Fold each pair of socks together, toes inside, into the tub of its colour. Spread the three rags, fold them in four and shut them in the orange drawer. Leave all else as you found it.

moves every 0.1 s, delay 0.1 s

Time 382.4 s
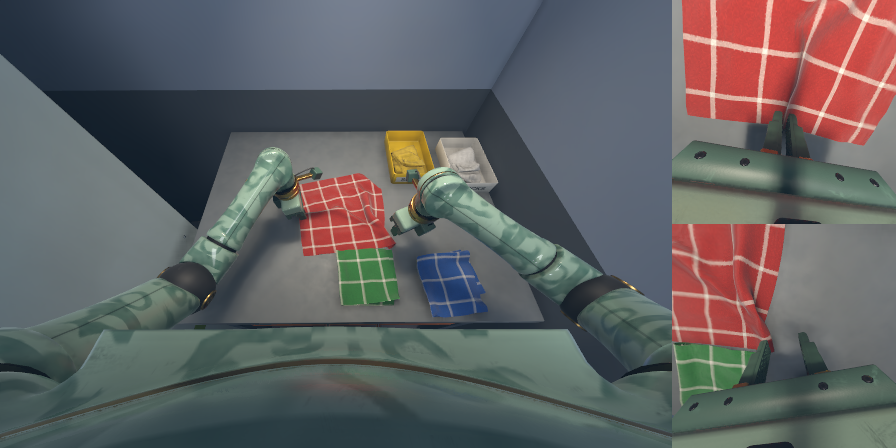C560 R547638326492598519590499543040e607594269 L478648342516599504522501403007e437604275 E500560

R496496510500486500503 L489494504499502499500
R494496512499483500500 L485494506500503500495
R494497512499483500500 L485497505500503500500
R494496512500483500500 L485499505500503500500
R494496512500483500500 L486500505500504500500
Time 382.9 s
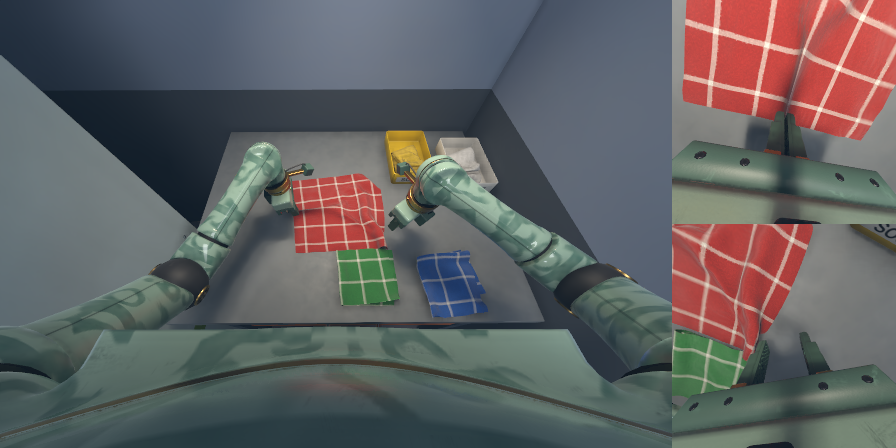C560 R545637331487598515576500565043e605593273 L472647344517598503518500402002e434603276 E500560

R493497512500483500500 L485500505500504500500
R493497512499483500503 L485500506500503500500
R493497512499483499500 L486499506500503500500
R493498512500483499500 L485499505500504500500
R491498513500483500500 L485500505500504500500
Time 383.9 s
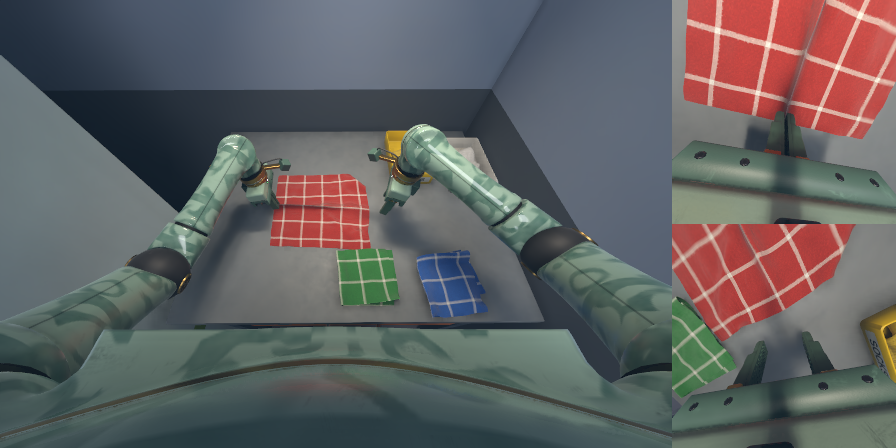C560 R536634345483598504523500597049e594589286 L456647350518598501505500400002e427599280 E500560

R490499514500483499500 L484500505500504501500
R490499513500484499500 L485499504500503501500
R493499508500490500500 L491499503500502500500
hold
hold
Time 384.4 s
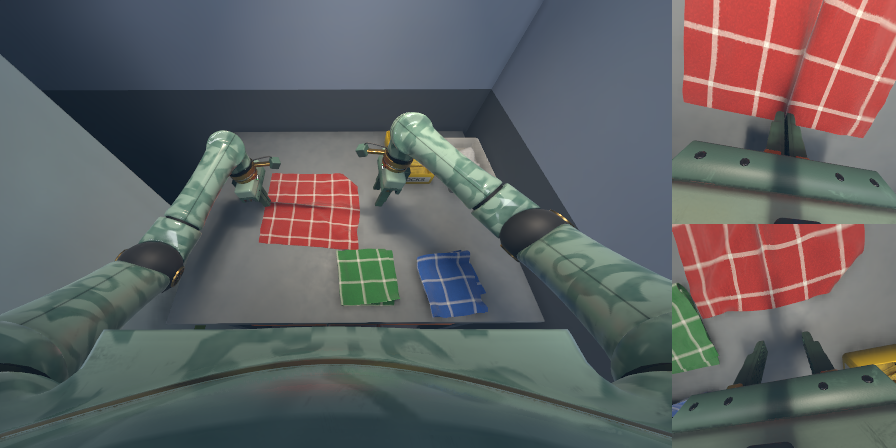C560 R532634350483599499498501600049e586586293 L450647352517599500500500400002e424596281 E500560

hold
R495503499500502500500 L500503499500501500500
R490506499500504500500 L500505499500502500510
R487507499 L500504499500501500508
R487506500 L500501499500500500508
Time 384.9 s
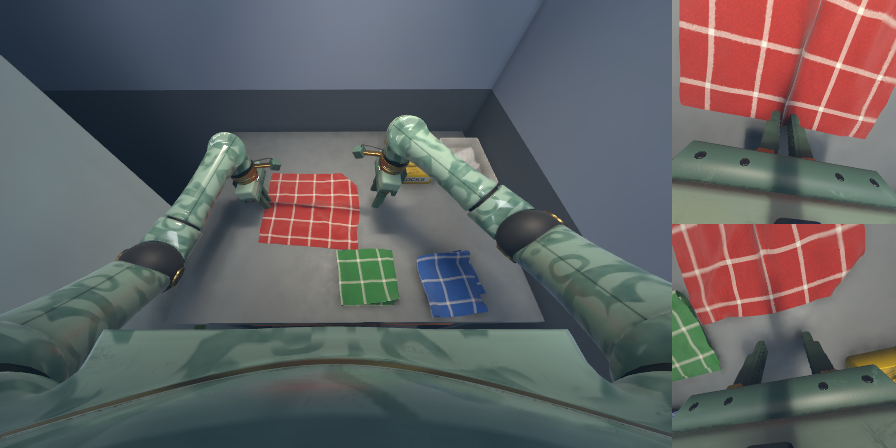C560 R529636350483599500502501600049e584586293 L450648352517599500498500400012e424596282 E500560

R486506499 L500500500
R485506499 L500500500500500500510
R486506499
R487505499 L500500499500500500512
R489504499
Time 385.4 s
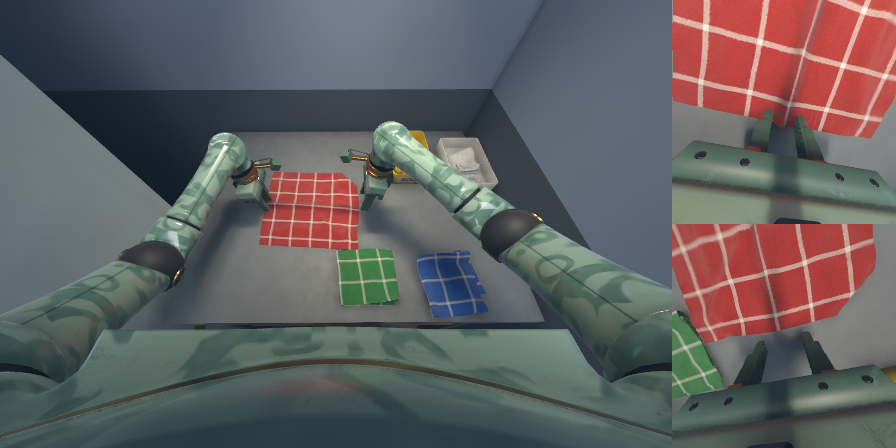C560 R522639350483599500502501600049e578587294 L450648352517599500498500400042e424596282 E500560

R490504500 L500500500500500500512
R491505500
R492505500 L500498500
R494505499 L500490499
R495505499 L499484499
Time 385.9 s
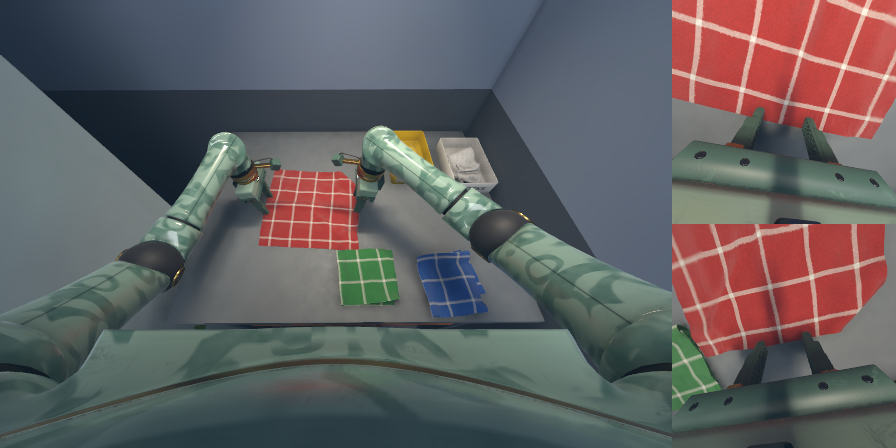C560 R517642350483599500502500600049e574588294 L450648352517599500498500400054e424596282 E500560

R497504499 L500487499
hold
hold
hold
R501504499500501500500 L503503503500501500496
R501509499500502500500 L506508507500502500500
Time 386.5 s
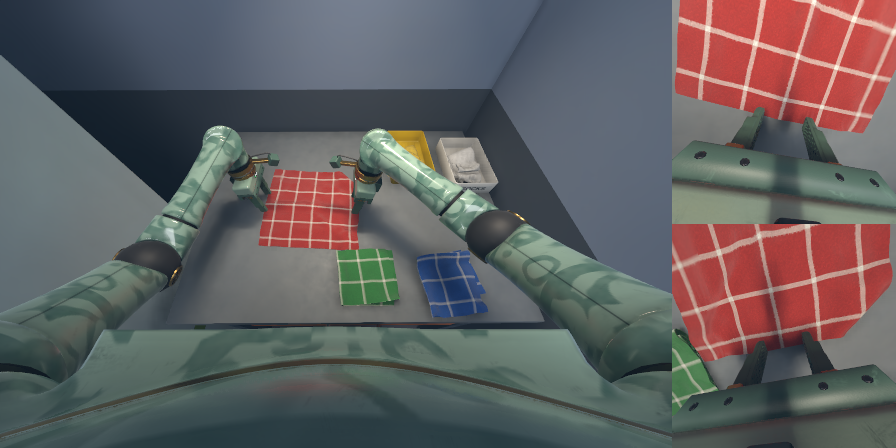C560 R516643350483599500502500600049e573588294 L450644352517599500498500400054e423596282 E500560

R500511499 L505509506
R500509500 L502508502
R500507500 L500507499
R500505499 L499506499
hold
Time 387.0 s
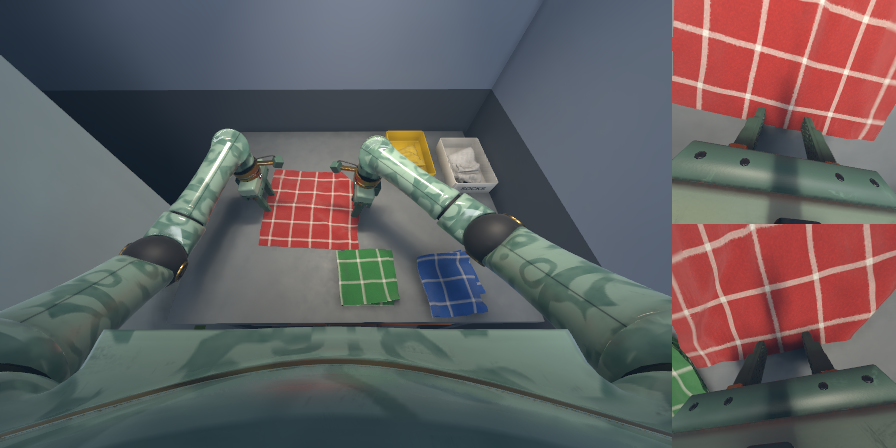C560 R516648350483599500504500600049e572590293 L451648354517599499497500400050e426595284 E500560

hold
hold
R500503499500500500492 L500502499500500500490
L500502499500500500490
R501503499 L500502499499500500503
